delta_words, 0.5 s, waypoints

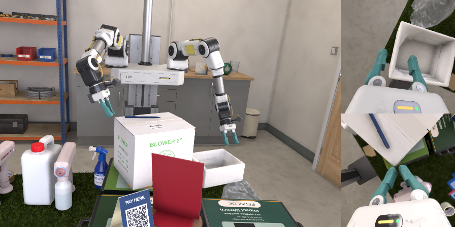R -205 339 1043, 46 88 -10, -8 -7 -99, 5. L 353 546 1352, 25 81 -53, -90 0 -43, 46. Camera 705, 2 30 96, 100 -8 0

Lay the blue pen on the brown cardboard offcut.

R right 55 up 10 away 5 ccw 9 tipleft 1 open 17 L right 0
